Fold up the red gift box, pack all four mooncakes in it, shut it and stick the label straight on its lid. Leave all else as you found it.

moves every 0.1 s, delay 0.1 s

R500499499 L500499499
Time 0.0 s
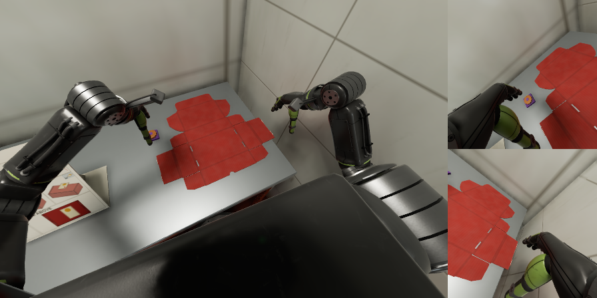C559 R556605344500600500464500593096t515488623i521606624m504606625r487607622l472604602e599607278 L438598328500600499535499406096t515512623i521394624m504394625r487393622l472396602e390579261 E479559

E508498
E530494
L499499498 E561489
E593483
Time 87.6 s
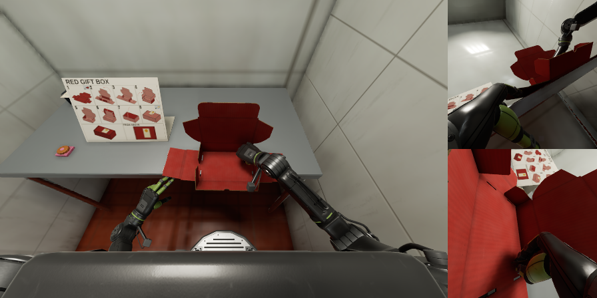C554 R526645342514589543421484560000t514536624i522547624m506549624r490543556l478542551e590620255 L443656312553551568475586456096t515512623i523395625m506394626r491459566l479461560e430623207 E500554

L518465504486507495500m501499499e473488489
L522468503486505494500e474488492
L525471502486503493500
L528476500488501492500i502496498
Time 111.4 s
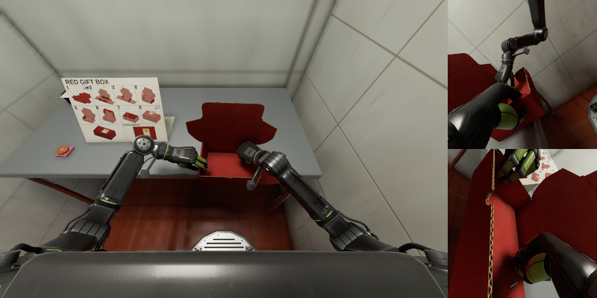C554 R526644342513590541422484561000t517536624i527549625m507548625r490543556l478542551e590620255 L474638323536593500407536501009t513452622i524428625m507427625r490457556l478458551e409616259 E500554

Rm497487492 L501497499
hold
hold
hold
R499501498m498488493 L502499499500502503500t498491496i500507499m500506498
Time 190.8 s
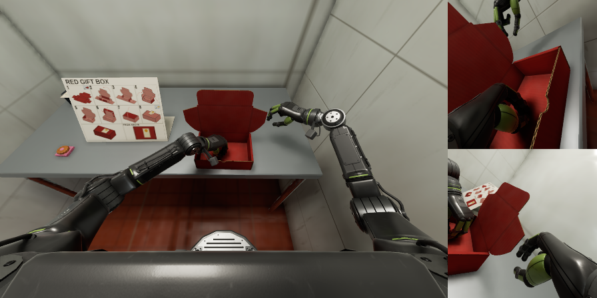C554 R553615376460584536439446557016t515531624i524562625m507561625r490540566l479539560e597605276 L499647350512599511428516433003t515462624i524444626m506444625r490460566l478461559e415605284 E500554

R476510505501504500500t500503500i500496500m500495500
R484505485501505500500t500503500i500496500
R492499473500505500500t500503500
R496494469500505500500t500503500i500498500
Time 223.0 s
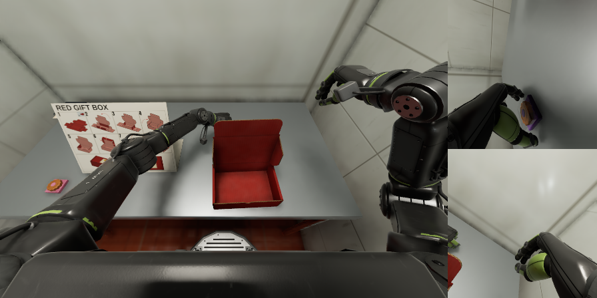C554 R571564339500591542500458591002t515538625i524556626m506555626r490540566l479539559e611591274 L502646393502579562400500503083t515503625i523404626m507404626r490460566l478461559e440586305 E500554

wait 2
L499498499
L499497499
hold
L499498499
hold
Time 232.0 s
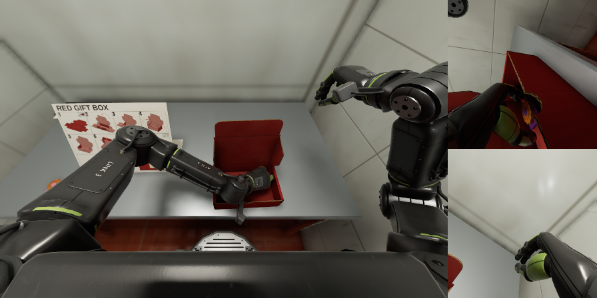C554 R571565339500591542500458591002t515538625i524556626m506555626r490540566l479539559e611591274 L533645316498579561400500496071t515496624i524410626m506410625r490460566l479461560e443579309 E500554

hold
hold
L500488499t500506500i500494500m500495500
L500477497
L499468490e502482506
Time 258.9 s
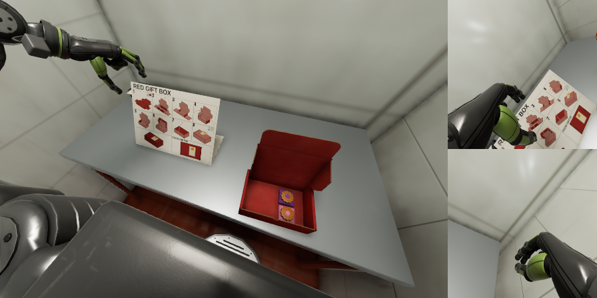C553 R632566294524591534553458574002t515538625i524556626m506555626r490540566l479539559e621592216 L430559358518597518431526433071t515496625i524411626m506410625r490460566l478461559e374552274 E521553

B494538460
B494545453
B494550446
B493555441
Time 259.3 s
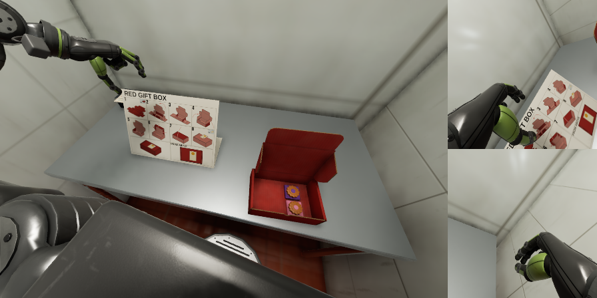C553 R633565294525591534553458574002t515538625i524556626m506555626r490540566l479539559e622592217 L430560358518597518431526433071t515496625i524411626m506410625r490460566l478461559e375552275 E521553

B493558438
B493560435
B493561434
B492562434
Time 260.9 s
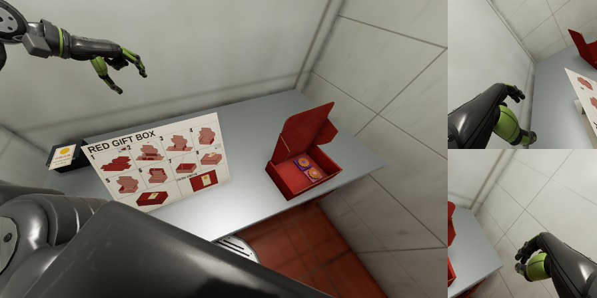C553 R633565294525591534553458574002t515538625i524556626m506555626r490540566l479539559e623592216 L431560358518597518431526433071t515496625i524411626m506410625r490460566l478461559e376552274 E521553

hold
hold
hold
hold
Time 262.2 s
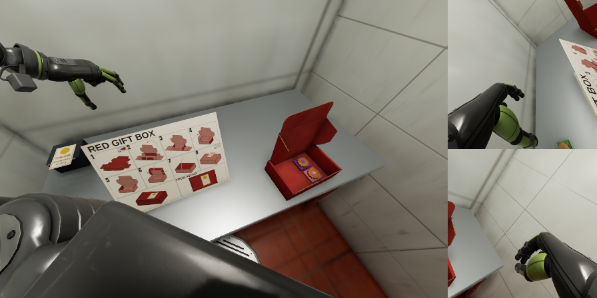C553 R633565294525591534553458574002t515538625i524556626m506555626r490540566l479539559e623592216 L404571351494596526432515429083t515502625i524405626m506404625r490460566l478461559e373557256 E521553

L457508487504496513500e501507477
L464519489503497511500e502507476
L472531492502497508500e503508477
L477540493502497507500e504509478
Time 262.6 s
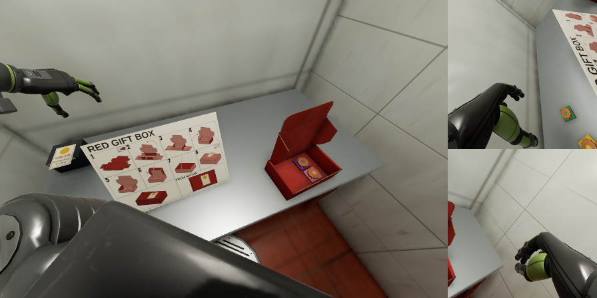C553 R633565294525591534553458574002t515538625i524556626m506555626r490540566l479539559e623592216 L386577346476592530434507425083t515503625i524405626m506404625r490460566l478461559e374560245 E521553

L480544494502498506500e504508480
L481546494502498506500e504507483
L480546494502498506500e505510484
L480546494502498506500e505511487
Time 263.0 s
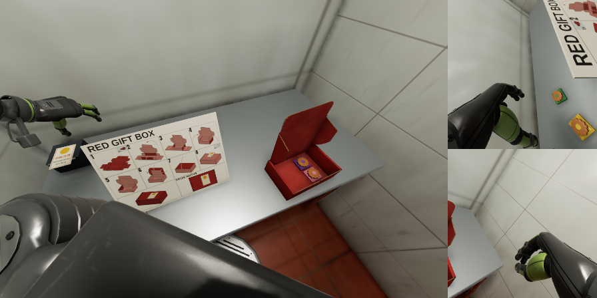C553 R633565294525591534553458574002t515538625i524556626m506555626r490540566l479539559e623591216 L377597343467589532436503423083t515503625i524405626m506404625r490460566l478461559e376564237 E521553

L481546494502499506500e504509491
L484547495501499505500e503509495
L488545497501499503500e503511498
L494537498501499502500e502510502
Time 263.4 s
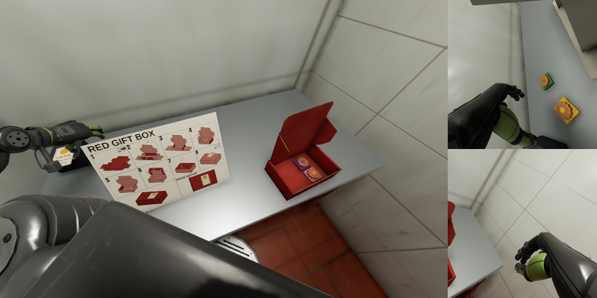C553 R633565294525591534553458574002t515538625i524556626m506555626r490540566l479539559e623592216 L368618341460585533437500422083t515503625i524405626m506404625r490460566l478461559e377569235 E521553

L498526499e502509501
L501513499e501504501
Le500500501
L501499500
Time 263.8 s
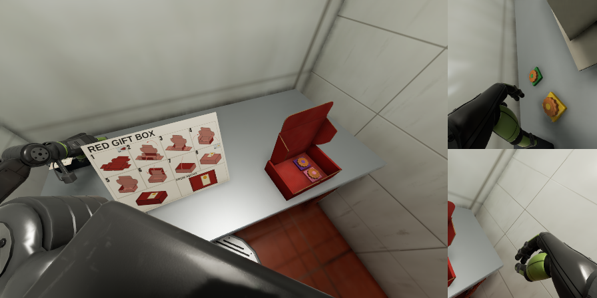C553 R633565294525591534553458574002t515538625i524556626m506555626r490540566l479539559e623592216 L367628341458585533438500422083t515503625i524405626m506404625r490460566l478461559e378571235 E521553

hold
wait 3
L501498501
hold
hold
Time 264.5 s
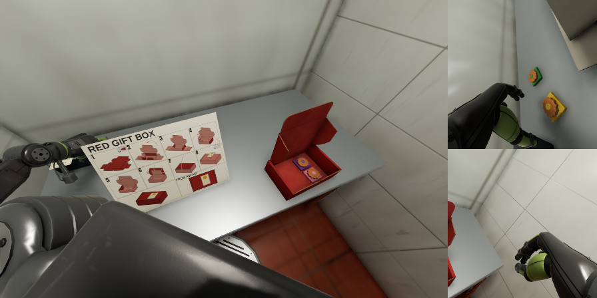C553 R633565294525591534553458574002t515538625i524556626m506555626r490540566l479539559e623592216 L367628341458585533438500422083t515503625i524405626m506404625r490460566l478461559e378571235 E521553

hold
L503517501
L505533503500501500500e501510508
L504535503e502514509
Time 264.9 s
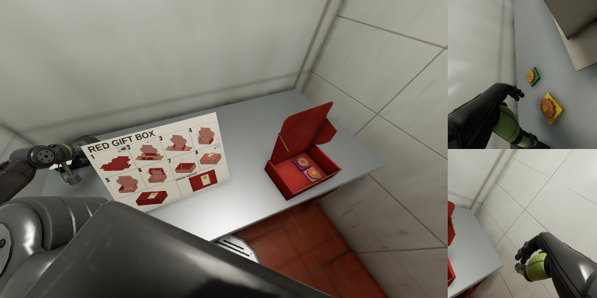C553 R633565294525591534553458574002t515538625i524556626m506555626r490540566l479539559e623592216 L368635342458585533438500422083t515503625i524405626m506404625r490460566l478461559e378573237 E521553

L503530502
L502522500
L501513499
L501506499
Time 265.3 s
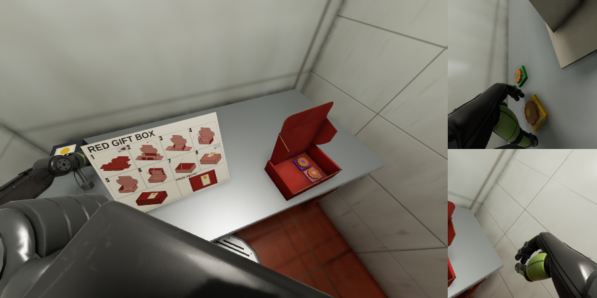C553 R633565294525591534553458574002t515538625i524556626m506555626r490540566l479539559e623592216 L369646342459585533437500422083t515503625i524405626m506404625r490460566l478461559e378576240 E521553

hold
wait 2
Lt500489500i500511500m500512500
hold
Lt500490500i500511500m500512500
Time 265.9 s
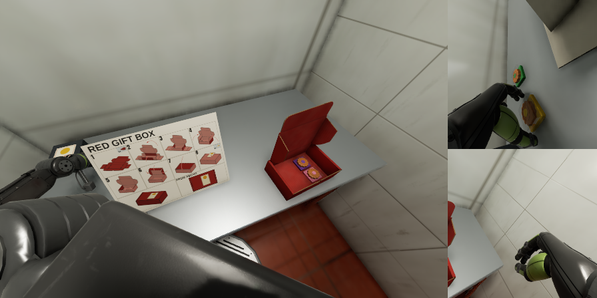C553 R633565294525591534553458574002t515538625i524556626m506555626r490540566l479539559e623592216 L369646342459585534437500422071t515497625i524411626m506411625r490460566l478461559e378576240 E521553

Lt500490500i500509500m500505500
Lt500491500i500504500m500505500
Lt500502500i499500500m500502500
Lt501496499i499504499m500503499r500500499
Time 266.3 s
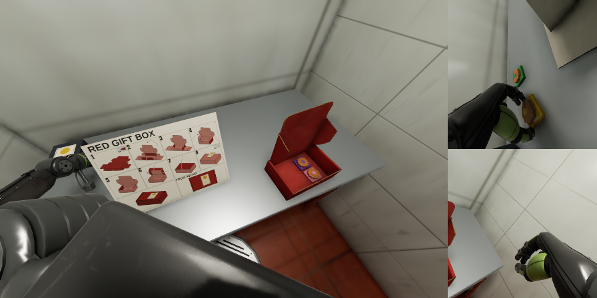C553 R633565294525591534553458574002t515538625i524556626m506555626r490540566l479539559e623592216 L369646342459585534437500422055t514489625i524418626m506419625r490460566l478461559e378576240 E521553

Lt501487499i499509499m500506499r500500497l501500497
Lt502480498i499510499m500508498
Lt501481498r500500497
Lt501479497i499513499m500511498r500500497l501500498
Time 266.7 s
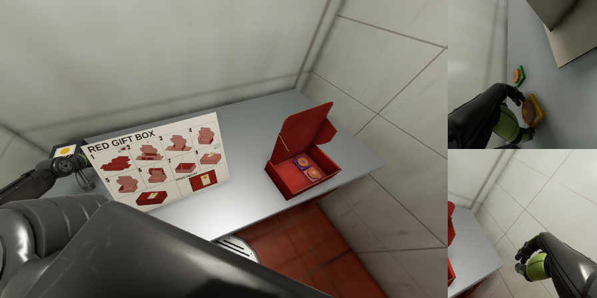C553 R633565294525591534553458574002t515538625i524556626m506555626r490540566l479539559e623592216 L369646342459585534437500422053t515488625i524420625m506420625r490460563l479461557e378576240 E521553

Ll501500498
Lr500500497l500500498
Ll500500498
Lr500499497l500500498
L500490500
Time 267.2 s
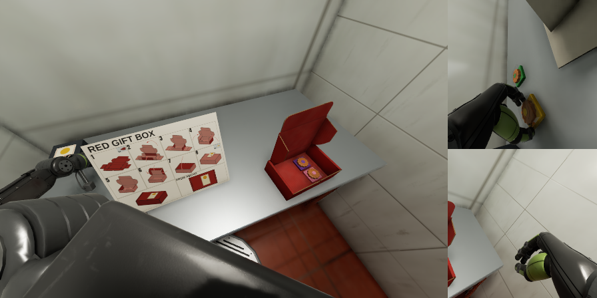C553 R633565294525591534553458574002t515538625i524556626m506555626r490540566l479539559e623592216 L369646342459585534437500422053t515489625i524421626m507421625r490460559l479461553e378576240 E521553

L500474500i499511498m499509498r500499498l500499498
L501460499e498488491
L502452498e499488489
L501448495501500498500r500499499l500499499e500488487
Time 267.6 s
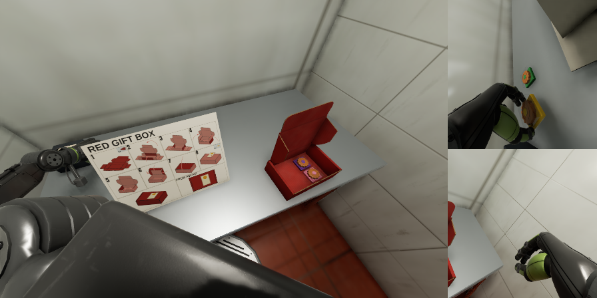C553 R633565294525591534553458574002t515538625i524556626m506555626r490540566l479539559e623592216 L369631342459585534437500422053t515489625i524421625m506421625r490459557l478460552e378572236 E521553

L501447492503500496500e502491484
L503449491503501496500e503494484
L507450492503501496500r499498499l500499500e502493488
L516454499503502497500e500492495
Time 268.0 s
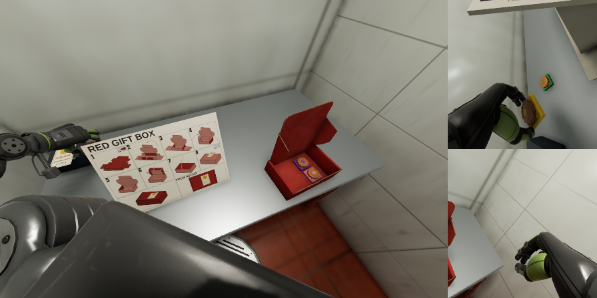C553 R633565294525591534553458574002t515538625i524556626m506555626r490540566l479539559e623592216 L371608338464585538437508423053t515489625i524421625m506421625r490458556l478459551e379568230 E521553

L527461509502503500500e496490506
L535464516500503502500e492486516
L538466518500503502500e492488523
L539466518500503502500
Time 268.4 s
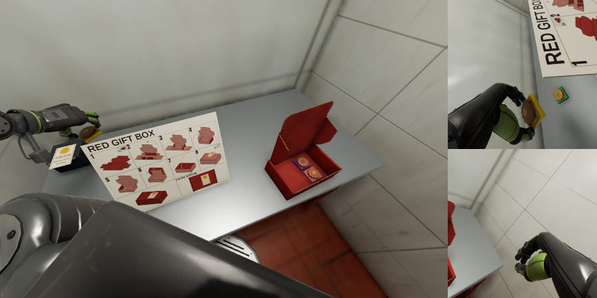C553 R633565294525591534553458574002t515538625i524556626m506555626r490540566l479539559e623592216 L384592344465584541433508426053t515489625i524421625m506421625r489457556l478458551e376563235 E521553

L539465519500503502500
L539466518500504502500
L539465518500504502500
L539467516500503502500
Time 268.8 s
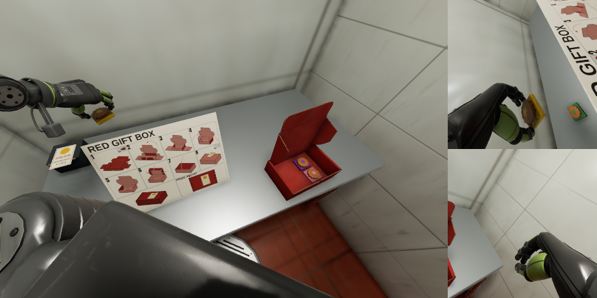C553 R633565294525591534553458574002t515538625i524556626m506555626r490540566l479539559e623592216 L401577352464583542429505430053t515489625i524421625m506421625r489457556l478458551e373557250 E521553

L541470514500503502500e500492542
L545476509500503501500e502494540
L550483502e504492537
L552489497500502501500e507490537
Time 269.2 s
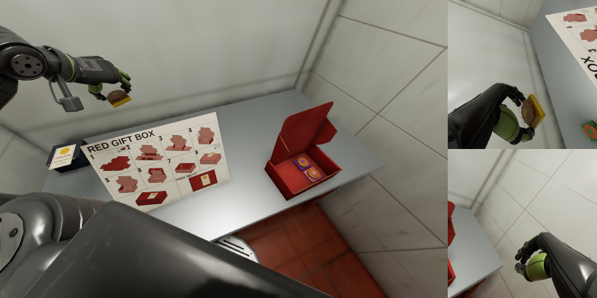C553 R633565294525591534553458574002t515538625i524556626m506555626r490540566l479539559e623592216 L421567356464583543426504432053t515489625i524421625m506421625r489457556l478458551e374553267 E521553

L553491495499502501500e509490540
L553491496499502500500
L554491496
L554492495499502500500
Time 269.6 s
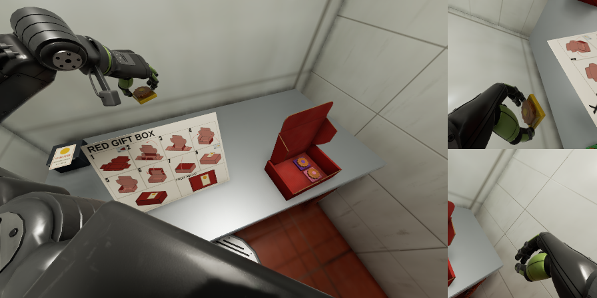C553 R633565294525591534553458574002t515538625i524556626m506555626r490540566l479539559e623592216 L444563354464583543425502434053t515489625i524421625m506421625r489457556l478458551e380548286 E521553

L553491495499502500500
L553491495499502500500
L553491495e538483545
L553491494499501500500e542480541
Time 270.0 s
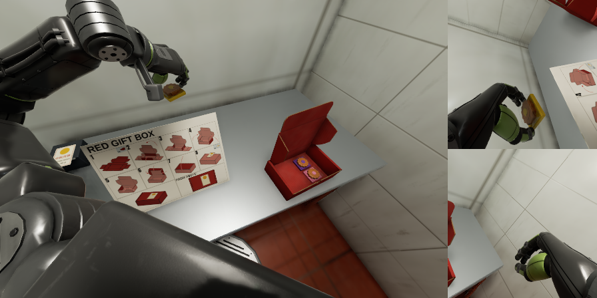C553 R633565294525591534553458574002t515538625i524556626m506555626r490540566l479539559e623592216 L467560352465583543423501436053t515489625i524421625m506421625r489457556l478458551e394542307 E521553

L553491494499502500500e545481537
L551494491500503500500e544485531
L548500486500504499500e542487524
L545506480500505498500
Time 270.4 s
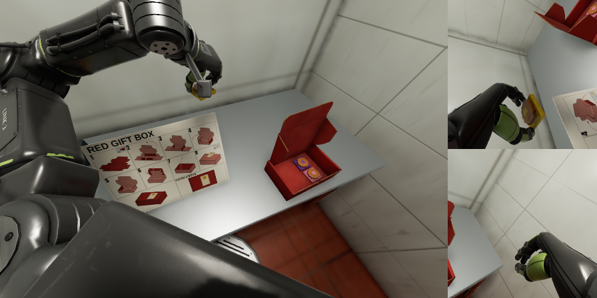C553 R633565294525591534553458574002t515538625i524556626m506555626r490540566l479539559e622592216 L490559348467584543421500439053t515489625i524421625m506421625r489457556l478458551e413535321 E521553

L543510475500506497500
L542513472500507496500
L542514472500507496500
L542515472500507497500
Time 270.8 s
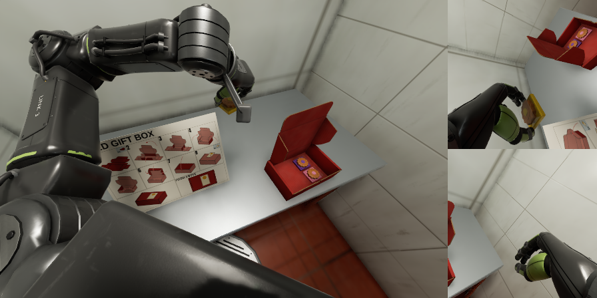C553 R633565294525591534553458574002t515538625i524556626m506555626r490540566l479539559e622592216 L510564337475585546415504447053t515489625i524421625m506421625r489457556l478458551e430534328 E521553

L541515471500507497500e542500509
L541514471500507496500e543501506
L541514472500507496500e546503503
L541514472500507497500
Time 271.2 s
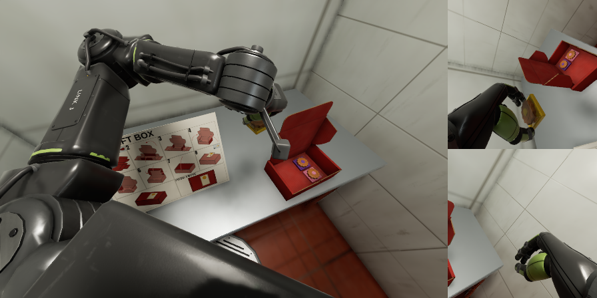C553 R633565294525591534553458574002t515538625i524556626m506555626r490540566l479539559e622592216 L529571325484586548411508456053t515489625i524421625m506421625r489457556l478458551e450535331 E521553

L541514472500507497500
L539515475499505495500t500479497i500511499
L535516479498502494500
L529518486497497492500
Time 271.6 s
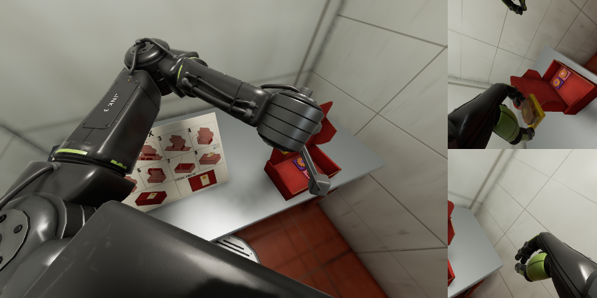C553 R632565294525591534553458574002t515538625i524556626m506555626r490540566l479539559e622592216 L547578314492588548408513462053t514489624i524421625m506421625r489457556l478458551e468539330 E521553

L523522493496491490500
L520524497495488489500e521521496
L519525499494488490500e519520495
L521528503496491495500
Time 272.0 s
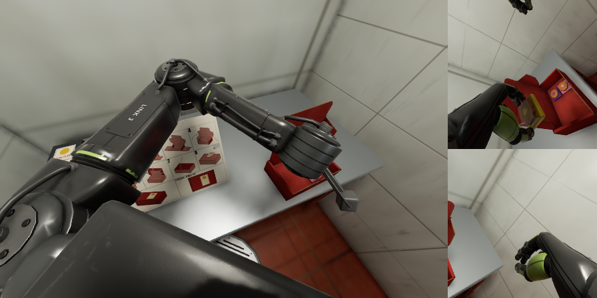C553 R632565294525591534553458574002t515538625i524556626m506555626r490540566l479539559e622592216 L558589312498592540418522447053t513489624i524421625m506421625r489457556l478458551e478548328 E521553

L523533508499496502500
L525537512502500509500t503479497e525522488
L526540515504503514500e525533485
L525542517504504515500e525541481
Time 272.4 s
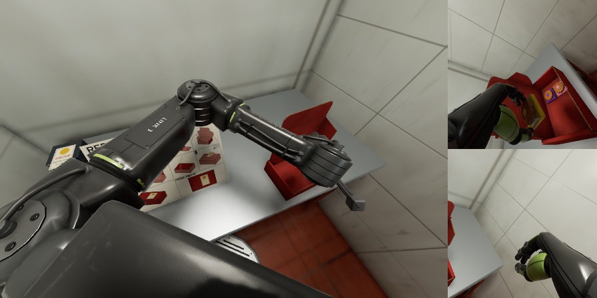C553 R632565294525591534553458574002t515538625i524556626m506555626r490540566l479539559e622592216 L569606317487590541418513445053t514489624i524421625m506421625r489457556l478458551e489559323 E521553

L522544517504504515500e522543478
L513544518503504512500e514541480
L502544519502503506500e501539486
L494542520501501502500e492530493
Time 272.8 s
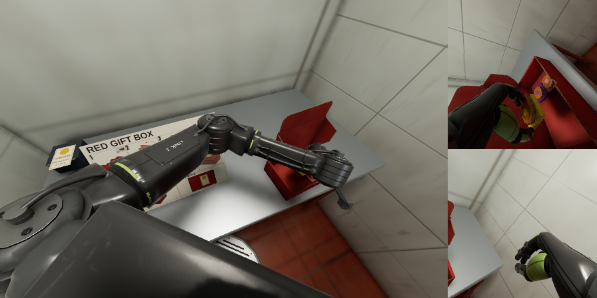C553 R632565294525591534553458574002t515538625i524556626m506555626r490540566l479539559e621592216 L575626325473585546414500449053t515489624i524421625m506421625r489457556l478458551e494577315 E521553

L490538521e489522497
L491531517e490523495
L494527508e494522492
L497521502
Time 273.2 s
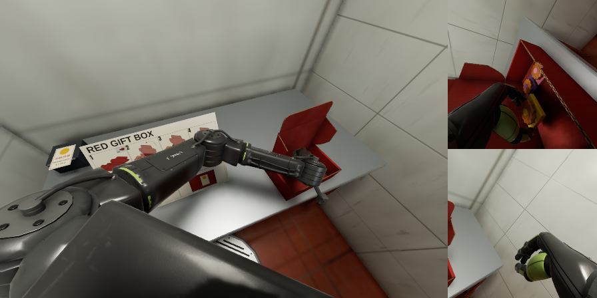C553 R632565294525591534553458574002t515538625i524556626m506555626r490540566l479539559e622592216 L572641332473585546414500449053t515489624i524421625m506421625r489457556l478458551e490587313 E521553

L498514500
L499507500
L499502500
hold
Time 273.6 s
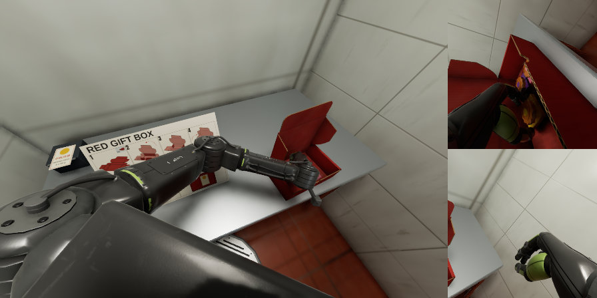C553 R632565294525591534553458574002t515538625i524556626m506555626r490540566l479539559e622592216 L572645332473585546414500449053t515489624i524421625m506421625r489457556l478458551e489589312 E521553

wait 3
L498498499
L497498499
hold
hold
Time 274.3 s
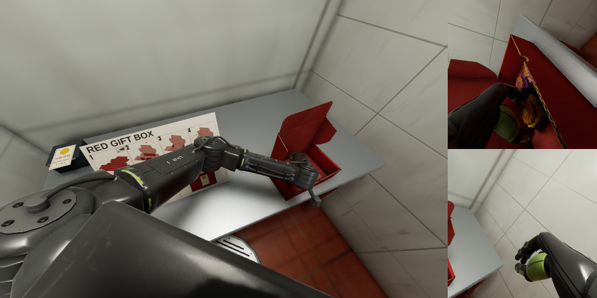C553 R632565294525591534553458574002t515538625i524556626m506555626r490540566l479539559e622592216 L571645332473585546414500449053t515489624i524421625m506421625r489457556l478458551e489589312 E521553

hold
L499499499t501489499i499506499m500505499
Lt499500500i500501500m500501500
Lt500502500i500498500m500498500
Lt500503500i500495500m500496500
Lt500507500i500489500m500489500r500501502l500501501
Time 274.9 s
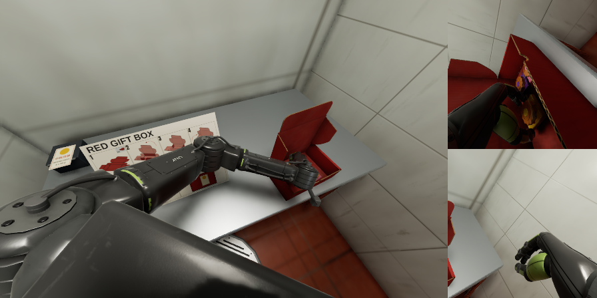C553 R632565294525591534553458574002t515538625i524556626m506555626r490540566l479539559e622592216 L571645332473585546414500449058t514492624i524418625m506419625r489457556l478458551e489589312 E521553

Li500491500m500491500r501504504l501502505
Lt501503500i500496500r500501505l501501503
Lr500501503l501501505
Li499500500r500499504l501501504
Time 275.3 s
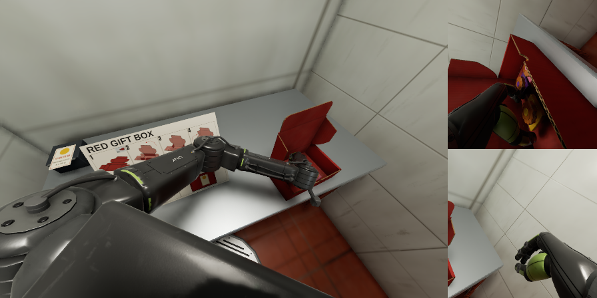C553 R632565294525591534553458574002t515538625i524556626m506555626r490540566l479539559e622592216 L572645332473585546414500449071t515497624i524410626m506410625r490459561l478460555e489589312 E521553

hold
Lr500500503l500501502
Lr500500502
Ll500500501
L499493499t500504500i500496500m500495500r500501501
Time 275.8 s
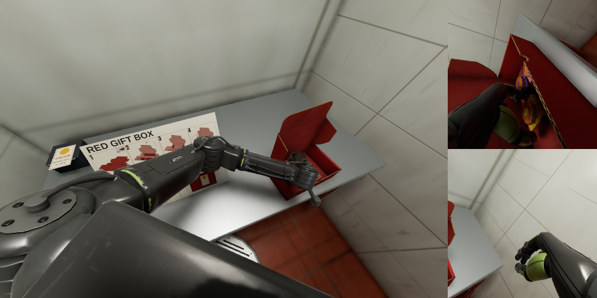C553 R632565294525591534553458574002t515538625i524556626m506555626r490540566l479539559e622592216 L572645332473585546414500449071t515497624i523410626m506410625r490459565l478461559e489589312 E521553

L499483499r500501501
L501473496
L503467489m500499500
L506462482
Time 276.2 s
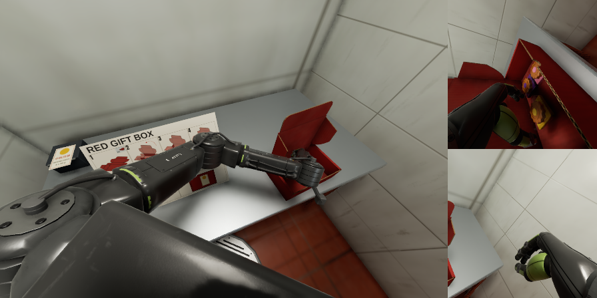C553 R632565294525591534553458574002t515538625i524556626m506555626r490540566l479539559e622592216 L573635330473585546414500449079t515500624i523406626m506405625r490460566l479461559e490586313 E521553

L507457479e515481500
L501455478501499499500e512480502
L491455478503499497500e504482506
L481456479505499496500e498477511
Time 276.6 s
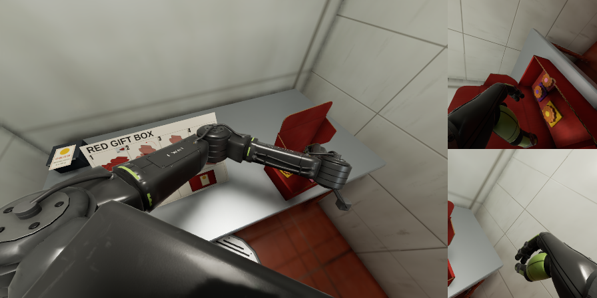C553 R632565294524591534553458574002t515538625i524556626m506555626r490540566l479539559e621592216 L573616321475584548414504449080t515501624i523406626m506405625r490460566l479461559e493578315 E521553

L475457479506498495500e495474513
L471459480506498494500e496470512
L469461482506498494500e495465512
L465464488504498495500e489458514
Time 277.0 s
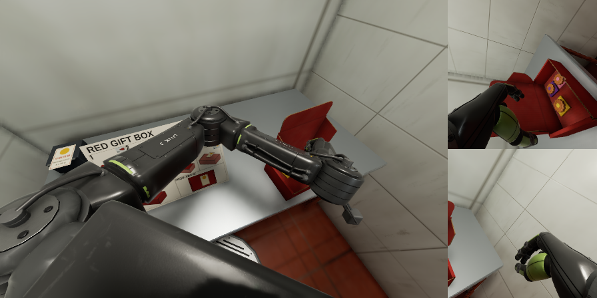C553 R632565294525591534553458574002t515538625i524556626m506555626r490540566l479539559e622592216 L562598313482582555416516448080t515501624i523406626m506405625r490460566l479461559e490565321 E521553

L459469498502499495500e477454517
L454473505500501496500e464455518
L452475509499501497500e456467517
L452477513499501497500
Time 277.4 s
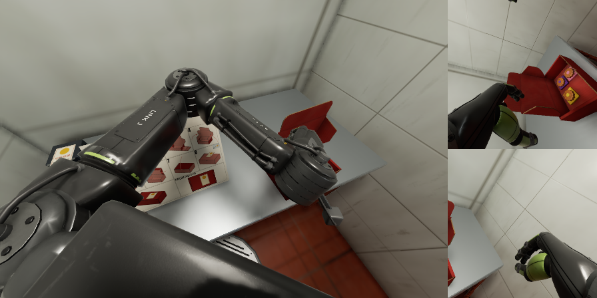C553 R632565294525591534553458574002t515538625i524556626m506555626r490540566l479539559e622591216 L543585314488582557417523449080t515501624i523406626m506405625r490460566l479461559e475547329 E521553

L453480517499501498500
L456482523499501499500
L458485529499501500500e432493503
L458486532499501500500
